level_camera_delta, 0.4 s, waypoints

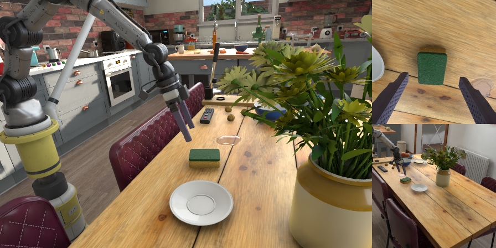R -5 280 609, 33 94 -4, 12 0 99, 80. Camera 389, -2 39 92, 100 6 0

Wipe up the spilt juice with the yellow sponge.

R516519492499497495500
